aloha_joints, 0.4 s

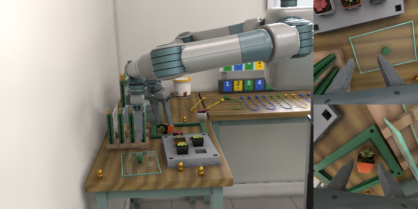R joints 82 26 -101 94 -94 92 14, 571 -161 64, -17 -23 -96, 82 -58 0, 62. L joints 85 27 -99 93 -95 79 -106, 632 119 99, 1 0 -100, -14 99 0, 60. Torso joints 781. Base. Camera 334 1522 586, 15 -96 -25, -99 -14 -5
[1.490, 0.477, -1.729, 1.624, -1.666, 1.380, -1.841, 0.47, 1.432, 0.447, -1.770, 1.632, -1.645, 1.598, 0.252, 0.48, 0.781, 0.000, 0.000, 0.000]

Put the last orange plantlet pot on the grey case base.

[1.490, 0.477, -1.729, 1.624, -1.666, 1.380, -1.841, 0.47, 1.385, 0.432, -1.788, 1.592, -1.685, 1.560, 0.244, 0.48, 0.781, 0.000, 0.000, 0.000]
